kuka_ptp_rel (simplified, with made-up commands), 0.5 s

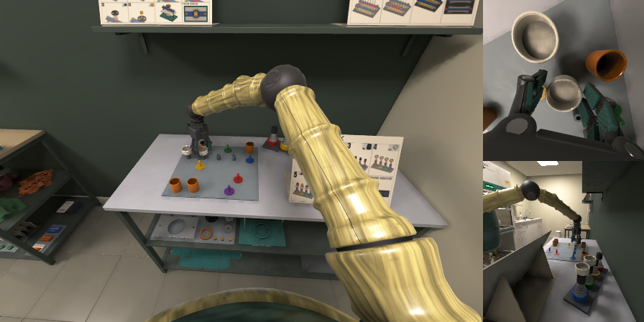R joints 110 3 40 61 -44 -64 3, 937 17 68, 0 0 -100, 55 -83 0, 67. Torso joints 635. Base. Head -13 40. Camera 133 -19 643, 75 -17 -64, -22 -98 0

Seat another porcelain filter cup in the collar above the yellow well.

PTP_REL {A1 0.81, A2 0.10, A3 0.10, A4 0.16, A5 0.37, A6 -0.60, A7 -0.12}
GRIP(48.6)
